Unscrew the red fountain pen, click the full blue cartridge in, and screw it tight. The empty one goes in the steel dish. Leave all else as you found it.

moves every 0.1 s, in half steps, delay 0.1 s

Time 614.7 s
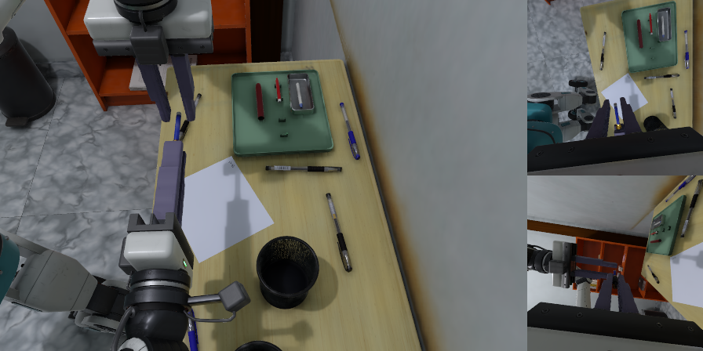C558 R470603325497500600500600500013e423633209 L470605341500600501600500503024e432563402

L533536577
L545548575
L552554574
L554556575
L555556573501498498500
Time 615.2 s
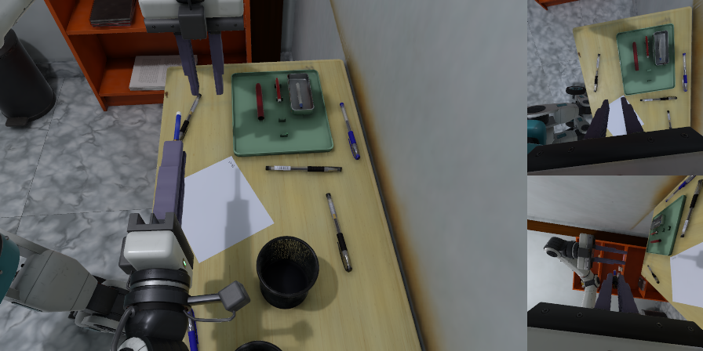C558 R470603325497500600500600500013e423633209 L479615364499600500600501504028e425574408

L555556573
L552554570
L546550563
L537538550
L527524532
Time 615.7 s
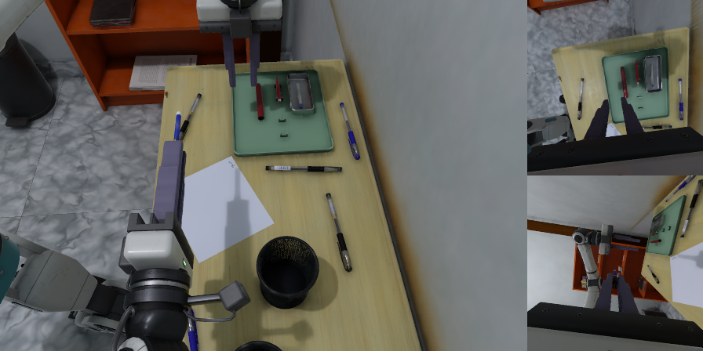C558 R470603325497500600500600500013e423632209 L493630384499600500600501505028e424577409

L517512516
hold
hold
hold
hold
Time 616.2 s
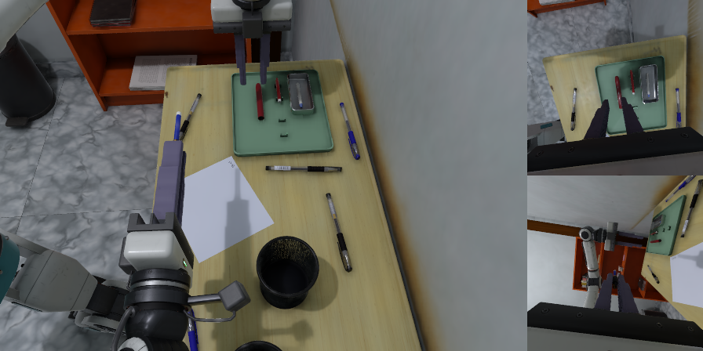C558 R470603325497500600500600500013e423633209 L497633389500600500600500505028e425577408

L504510500
L510524502e503496497
L514544502e509494495
L517556501
L511556501
